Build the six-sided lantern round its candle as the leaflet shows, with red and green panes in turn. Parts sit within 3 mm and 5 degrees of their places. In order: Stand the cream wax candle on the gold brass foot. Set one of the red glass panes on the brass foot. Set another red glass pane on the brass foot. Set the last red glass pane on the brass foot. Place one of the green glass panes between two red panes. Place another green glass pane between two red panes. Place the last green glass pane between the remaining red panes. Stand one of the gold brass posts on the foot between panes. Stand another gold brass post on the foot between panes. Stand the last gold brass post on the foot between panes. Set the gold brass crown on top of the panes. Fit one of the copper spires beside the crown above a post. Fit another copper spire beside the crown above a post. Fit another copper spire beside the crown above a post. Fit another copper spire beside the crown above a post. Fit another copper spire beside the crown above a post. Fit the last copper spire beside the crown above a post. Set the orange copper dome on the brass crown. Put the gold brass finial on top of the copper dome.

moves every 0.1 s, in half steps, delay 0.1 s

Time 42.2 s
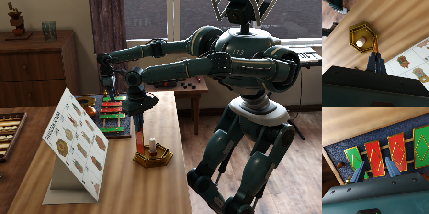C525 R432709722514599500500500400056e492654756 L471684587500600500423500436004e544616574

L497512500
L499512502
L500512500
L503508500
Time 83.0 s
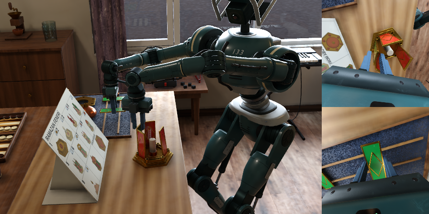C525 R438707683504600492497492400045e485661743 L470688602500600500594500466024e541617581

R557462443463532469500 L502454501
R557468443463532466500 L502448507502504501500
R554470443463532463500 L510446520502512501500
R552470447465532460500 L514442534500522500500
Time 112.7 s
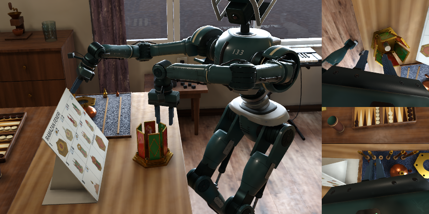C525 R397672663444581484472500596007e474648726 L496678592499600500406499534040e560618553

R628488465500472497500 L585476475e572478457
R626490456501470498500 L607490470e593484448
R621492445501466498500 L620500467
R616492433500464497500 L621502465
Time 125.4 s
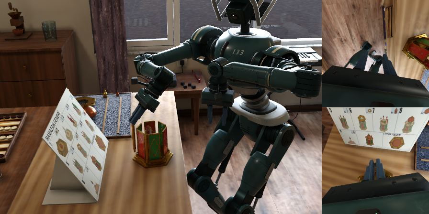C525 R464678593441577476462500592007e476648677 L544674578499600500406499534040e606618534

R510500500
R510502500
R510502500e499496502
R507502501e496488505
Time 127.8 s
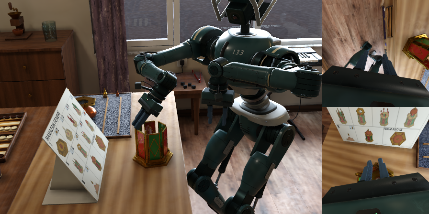C525 R467683593441577476462500592020e476647677 L544674578499600500406499534040e606618534

R500494500
R500480500
R499466502
R492456507
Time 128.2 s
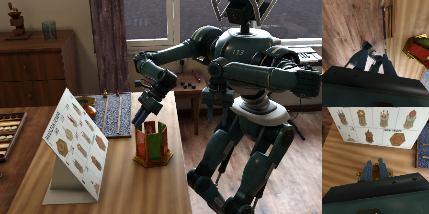C525 R467680593441577476462500592020e476646677 L544674578499600500406499534040e606618534

R478450521500500500504
R455444541501502498500
R436440559500504497500
R425446571500504497500
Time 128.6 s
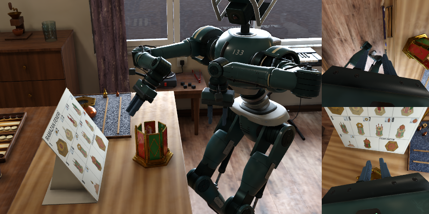C525 R460668599441577477463500593024e474641682 L544674578499600500406499534040e606618534

R419454574501504498500e484486576
R414462578501506498500
R415472580501506498500
R413478582501508498500
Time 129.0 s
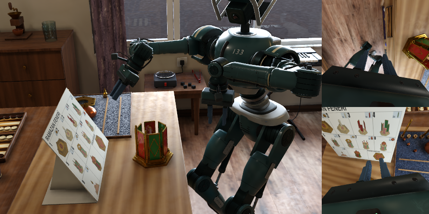C525 R443659616441578479466500594024e470637698 L544674578499600500406499534040e606618534

R411484582501508498500
R411492582501506496500
R412498584501506496500
R412502584501508498500
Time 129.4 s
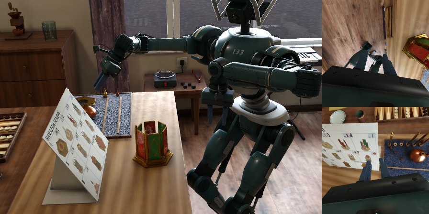C525 R424656634442580482470500596024e470635713 L544674578499600500406499534040e606618534

R412508584501508498500
R413514582501506498500
R413520582501506498500
R415528580501506498500
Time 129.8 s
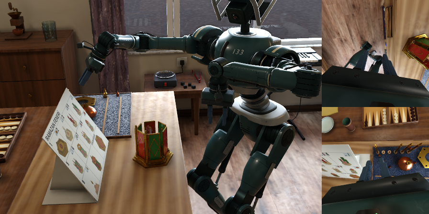C525 R405658652443581485475500597024e472636722 L544674578499600500406499534040e606618534

R416538579501506498500
R418548576
R427552568500504500500
R444552553500504500500
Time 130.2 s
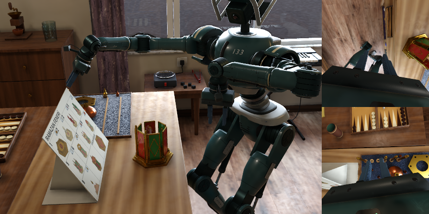C525 R386668671444582488479500598024e473639726 L544674578499600500406499534040e606618534

R463550535
R482542514
R495532504
R500516500
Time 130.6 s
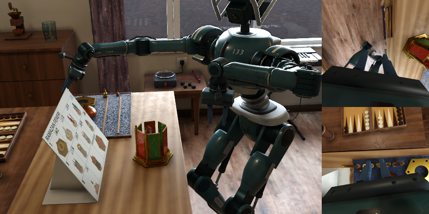C525 R381677676444582489480500598024e473641725 L544674578499600500406499534040e606618534

hold
hold
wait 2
R498512499
R498526499498500499492
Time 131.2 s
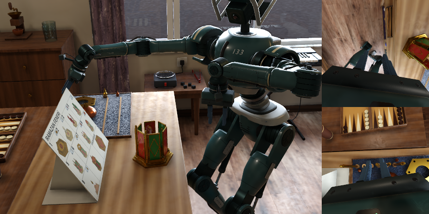C525 R381678676443582489480500598024e473642725 L544674578499600500406499534040e606618534

R500532500
R500528500
R502516501
R500504500
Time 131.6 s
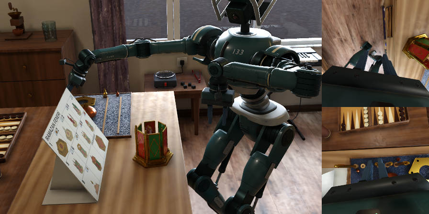C525 R381685676444582488480500598016e473644725 L544674578499600500406499534040e606618534

hold
R500500500500500500484
hold
hold
hold
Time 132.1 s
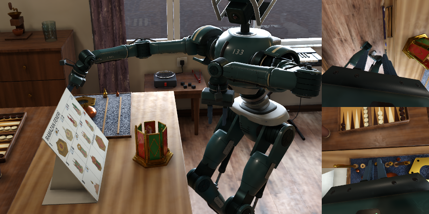C525 R381685676444582488480500598008e473644725 L544674578499600500406499534040e606618534

hold
hold
R500480500
R500460497
R503450490
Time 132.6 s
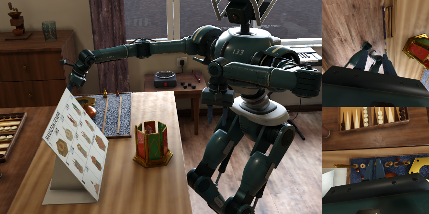C525 R381683676444582488480500598007e473644725 L544674578499600500406499534040e606618534

R510454475
R521452443502496501500
R536448414502492501500
R553446399500492500500
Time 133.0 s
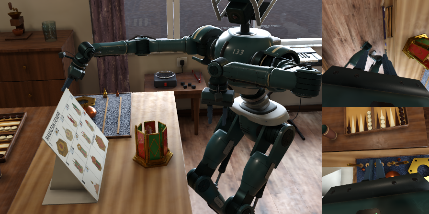C525 R383673670444582488479500598007e472640723 L544674578499600500406499534040e606618534

R568450403500490500500
R588468419500488500500
R608484437498486499500
R619490451500486497500
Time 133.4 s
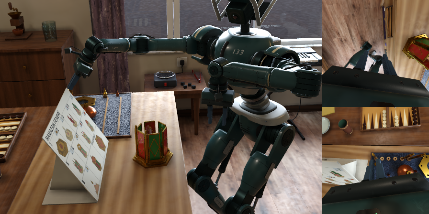C525 R397663650444582484472500596007e471637717 L544674578499600500406499534040e606618534

R621490455501486498500
R609488438501486498500
R592490414500488497500
R571498393498490499500
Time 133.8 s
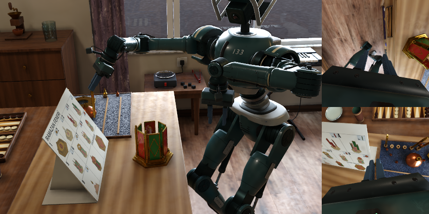C525 R422660638446582479462500593007e471637719 L544674578499600500406499534040e606618534

R554508382500490500500
R543518379500488500500
R539522378500486500500e510508399
R548524383500484500500e517514407
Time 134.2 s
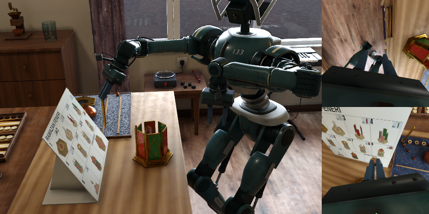C525 R434662613449582474455500589007e470636699 L544674578499600500406499534040e606618534

R563526390499482502500
R582520401499482502500
R596516413500484500500
R604510421500486500500
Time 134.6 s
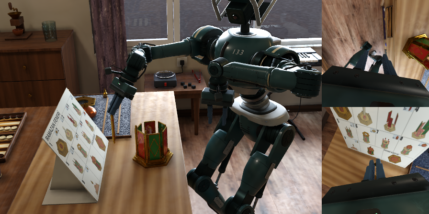C525 R447667589452582469444500583007e474638680 L544674578499600500406499534040e606618534

R610508431498488499500
R618508450498490499500
R622510473500492500500e526510457
R620512502500492500500e516518477
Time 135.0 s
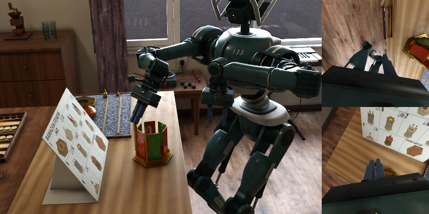C525 R471669574456582464437500578007e480638666 L544674578499600500406499534040e606618534

R610514522500494500500
R577518532
R544520532501498498500
R510526526501498498500
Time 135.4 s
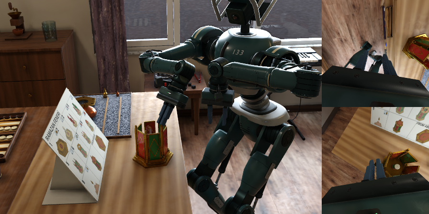C525 R494672577457582462434500575007e483641663 L544674578499600500406499534040e606618534

R492528519
R491518511
R496506505
hold
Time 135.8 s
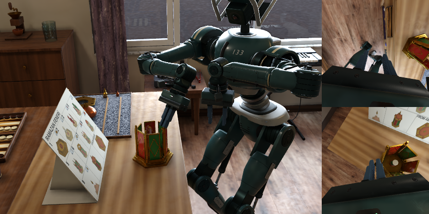C525 R494677581458582462433500574007e481644666 L544674578499600500406499534040e606618534

hold
hold
R499500502
R496502505
R495504506
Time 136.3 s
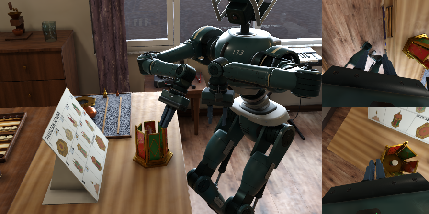C525 R494677581457582462433500575007e481644666 L544674578499600500406499534040e606618534

R494504508
R494502508
R495504509
R498506506
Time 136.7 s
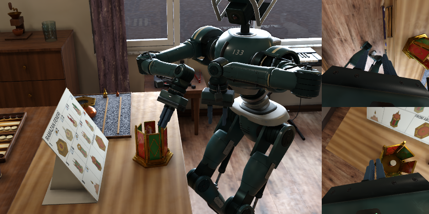C525 R493678583457582462433500575007e480644668 L544674578499600500406499534040e606618534

R499508502
R500508500
R500510500
R500510500
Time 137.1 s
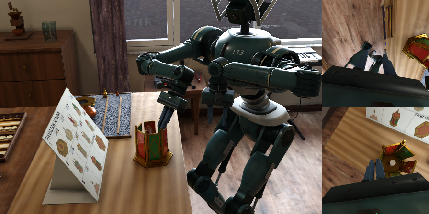C525 R493680583457582462433500575007e479645669 L544674578499600500406499534040e606618534

R500510500
R500508500
R500508500
R500510500
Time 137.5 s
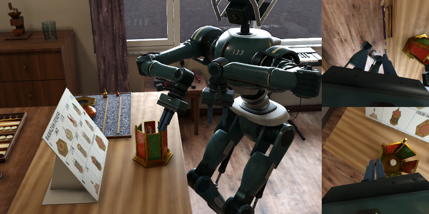C525 R493682583457582462433500574007e479646669 L544674578499600500406499534040e606618534

R500510500
R500508500
hold
R500500500
hold
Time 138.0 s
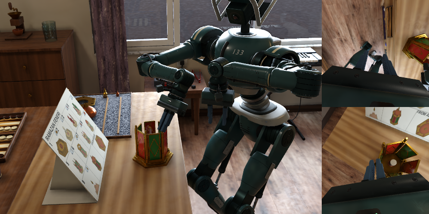C525 R493683583457582462433500575007e480647669 L544674578499600500406499534040e606618534

hold
hold
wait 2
R500500500500500500513
hold
